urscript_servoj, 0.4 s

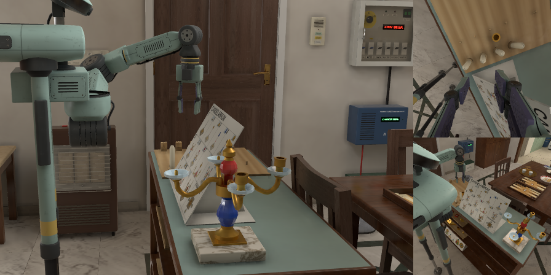R joints -86 111 61 109 59 109 -95, 576 169 243, -1 -1 -100, 88 -48 -1, 43. Torso joints 618. Base. Camera 135 -1543 515, 28 94 -21, 96 -28 2
servoj([-1.4974, 1.9307, 1.0715, 1.8952, 1.0327, 1.8967, -1.6530])
rq_move(163)
set_torso([0.618])
set_base([0.000, 0.000, 0.0000])

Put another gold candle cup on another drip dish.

servoj([-1.4230, 1.8627, 1.2945, 1.7768, 1.2221, 1.7753, -1.5047])
set_torso([0.617])
set_base([0.000, 0.000, 0.0002])
